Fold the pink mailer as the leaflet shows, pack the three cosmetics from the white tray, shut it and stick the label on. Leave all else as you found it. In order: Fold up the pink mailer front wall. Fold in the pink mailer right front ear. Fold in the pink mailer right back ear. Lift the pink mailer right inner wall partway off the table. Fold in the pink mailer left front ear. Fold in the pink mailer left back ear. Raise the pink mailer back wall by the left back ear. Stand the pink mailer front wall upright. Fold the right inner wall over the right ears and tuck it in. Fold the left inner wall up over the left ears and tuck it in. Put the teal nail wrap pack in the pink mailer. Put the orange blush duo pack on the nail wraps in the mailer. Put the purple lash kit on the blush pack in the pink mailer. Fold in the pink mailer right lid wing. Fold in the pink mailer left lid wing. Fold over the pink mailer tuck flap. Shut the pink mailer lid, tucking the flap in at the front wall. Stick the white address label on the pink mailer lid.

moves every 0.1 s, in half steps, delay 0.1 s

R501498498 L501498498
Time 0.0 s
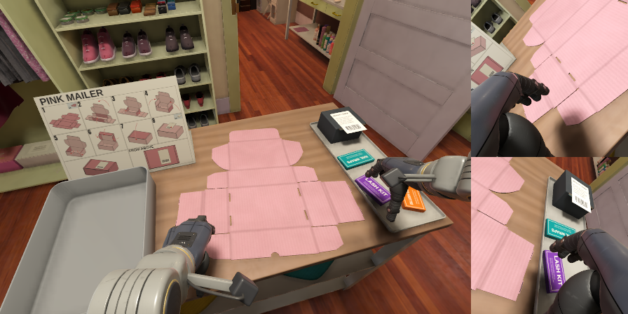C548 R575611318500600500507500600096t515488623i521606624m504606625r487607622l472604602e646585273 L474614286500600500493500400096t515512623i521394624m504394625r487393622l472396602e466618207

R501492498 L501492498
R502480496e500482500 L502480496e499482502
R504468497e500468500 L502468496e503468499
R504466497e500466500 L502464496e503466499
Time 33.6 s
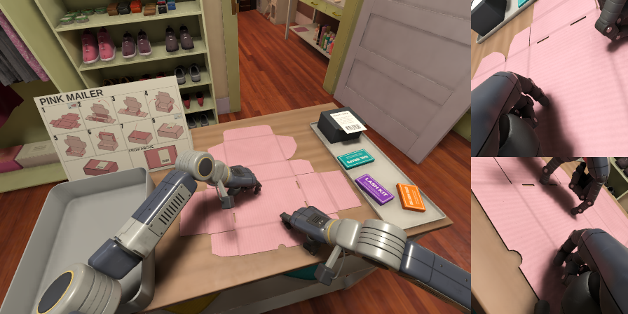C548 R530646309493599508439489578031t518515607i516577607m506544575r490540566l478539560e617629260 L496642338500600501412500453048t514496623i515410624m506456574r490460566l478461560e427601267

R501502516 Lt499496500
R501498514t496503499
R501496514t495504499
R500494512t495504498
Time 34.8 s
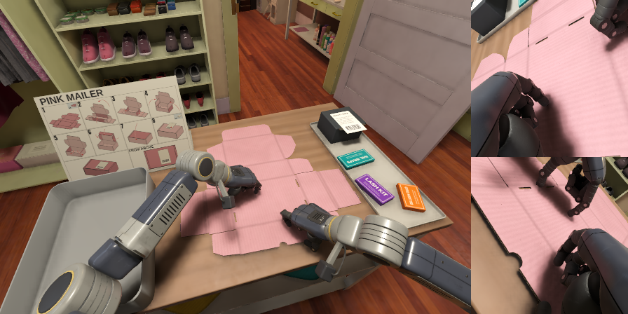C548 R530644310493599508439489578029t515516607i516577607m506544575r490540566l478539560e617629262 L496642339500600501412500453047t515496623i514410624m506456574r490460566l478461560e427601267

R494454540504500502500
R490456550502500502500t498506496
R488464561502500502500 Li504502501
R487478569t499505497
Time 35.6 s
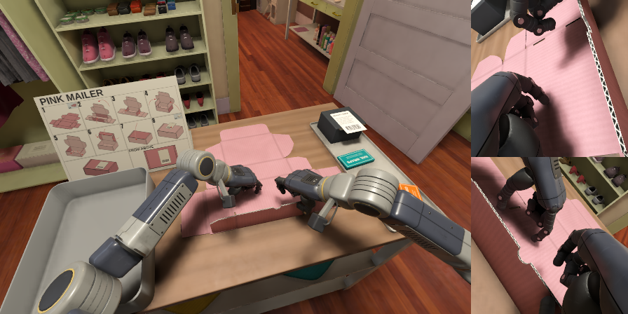C548 R527631329491599511438486578024t514522604i516577607m506544575r490540566l478539560e614618279 L496642339499600501412500453048t515495623i516409624m506456574r490460566l478461560e427601268

R494524542 Lt499498501
R497518524t500496501 Li502505502
Rt500495501 Li501505502
R500506506 Li501504501
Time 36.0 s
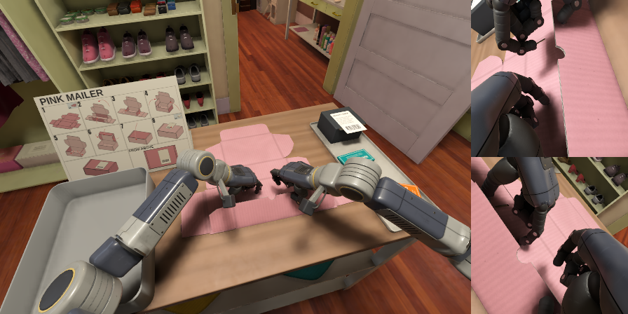C548 R526634337491599511438486577026t515520605i516577607m506544575r490540566l478539560e612617281 L496642339500600501412500453048t515497623i516411624m506456574r490460566l478461560e427601268

Rt500496500
Rt500497500 L496548494
R498504502 Lt499495501 B501499501
R498504498 L494548490498504500500 B502497503
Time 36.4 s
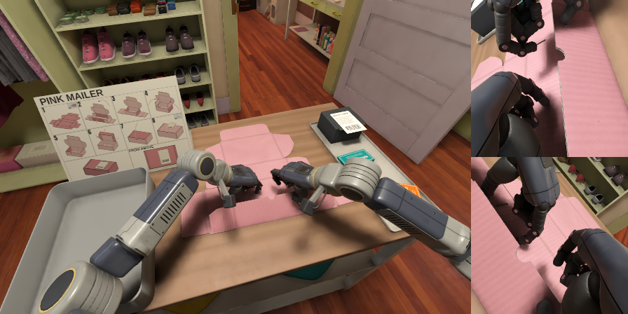C548 R526635337491599511438486578029t516516607i516577607m506544575r490540566l478539560e612617281 L496642339500600501412500453048t514497623i515411624m506456574r490460566l478461560e427601268

R498504496500502500500 L494548488 B503494506
R500504494t500500499 L496548488498506500500i501503501 B505492508
R498504492500504500500 L496548486t500495501 B506491510
R498506492498506500500 L494548486498506500500 B507489511
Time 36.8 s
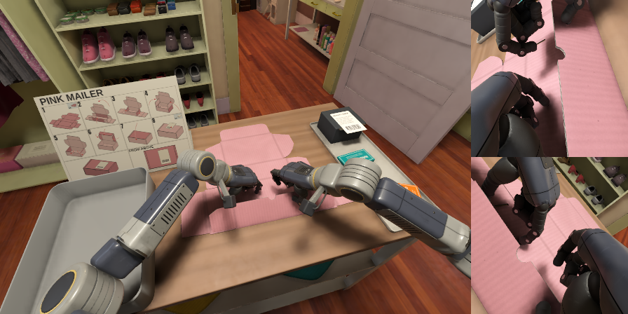C548 R526634337491599511438486577030t516516607i516577607m506544575r490540566l478539560e613618283 L496642339500600501412500453048t514497624i515411624m506456574r490460566l478461560e428601267

R496504490498504500500 L492548484496508500500i501503500 B508488512
R496504488500504500500 L494548484496508500500t500494500i501503500 B508488513
R496504488500504500500t500500499 L494548484498508500500 B508488513
R494502488500504500500t499501499 L492548484 B508488512
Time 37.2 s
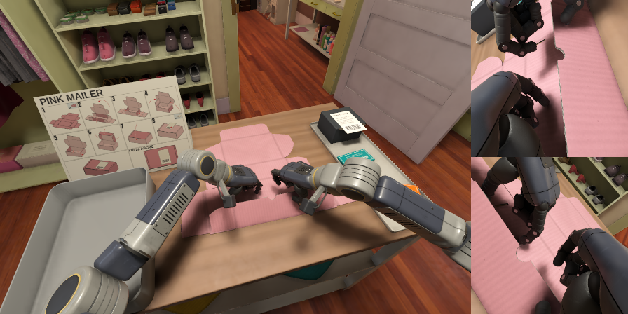C548 R526635337491599511438486577030t517516607i516577607m506544575r490540566l478539560e614620288 L496642339499600501412500453048t514497624i515411624m506456574r490460566l478461560e430601266

R496502490500504500500 L492548486498506498500 B507488511
R496504492500504500500 L494546488498506498500 B506489510
R496502494500504500500 L494546488498506498500 B506491509
R496502496 Lt500494501 B505494507
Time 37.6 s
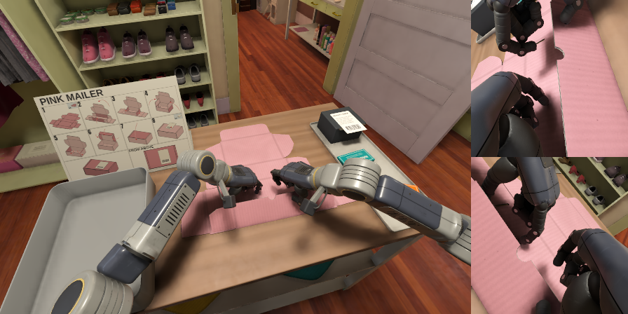C548 R526635337491599511438486577029t517517607i516577607m506544575r490540566l478539560e616621294 L496642339499600501412500453048t514496623i515410624m506456574r490460566l478461560e433602264

R496504500500502498500 L494546492i501505501 B503496505
B501498502
R496502502500500500500 Lt500493501
Rt499500499
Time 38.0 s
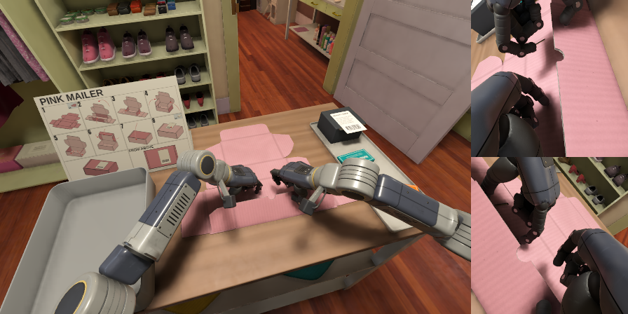C548 R526635337491599511438486577029t516517607i516577607m506544575r490540566l478539560e616621296 L496642339499600501412500453048t514496623i515410624m506456574r490460566l478461560e434602264

Lt501492501
R498502504 Li501505501
Lt501492501
hold
Lt501492501
Li501506501
hold
R498502504 L498502504500500500500
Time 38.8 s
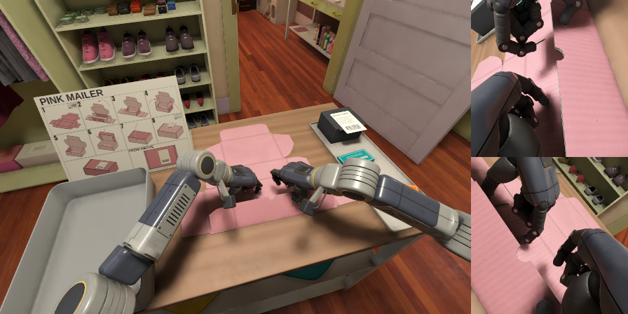C548 R526635337491599511438486577029t516517607i516577607m506544575r490540566l478539560e616622296 L496642339499600501412500453048t514496623i515410624m506456574r490460566l478461560e434602264

R504496496500498500500 Lt501491501
R513486481500496500500 Lt501499500
R531480460500494500500 Lt499505499i500498499
R548484443t499499500 Lt498506499i499498499
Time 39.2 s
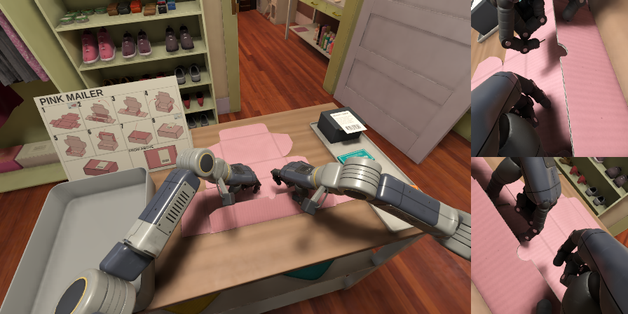C548 R527634336491599511437486576028t516517606i516577607m506544575r490540566l478539560e617622295 L496642340499600501412500453038t515489624i516414625m506456574r490460566l478461560e434602264

R562496444500498500500e545522445 Lt498508499i499497499
R575510455 Lt499507499
R580526469500500500500 Lt499507499i500498500
R577538481502500502500t501500500e555524387
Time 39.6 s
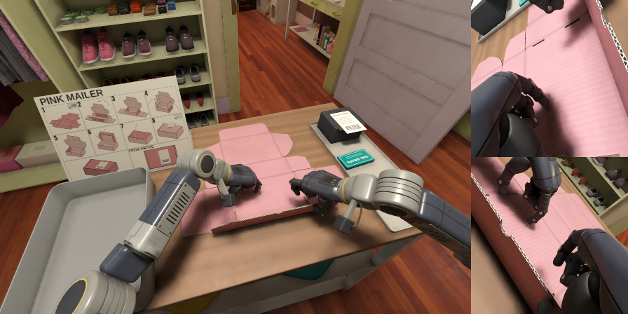C548 R542633325490599511435485575029t515517607i516577607m506544575r490540566l478539560e629629277 L496642340499600501412500453046t513495623i515412624m506456574r490460566l478461560e434602264

R562532500504494502500e559496421 Lt502501500
R539512524502484502500 Lt503498501
R514494541500474500500 Lt502498501i500499500
R489480543500468500500
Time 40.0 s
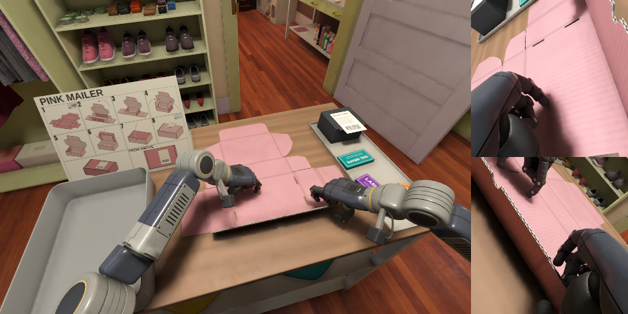C548 R552638326488598513432483571029t516517607i516577607m506544575r490540566l478539560e638627267 L496642339500600501412500453048t514497623i515411624m506456574r490460566l478461560e434603263

R470474534500462500500 Lt499499500i500498500
R456472525500456500500 Lt498499500
R449474513500452502500 Lt498499500
R444478501500450502500
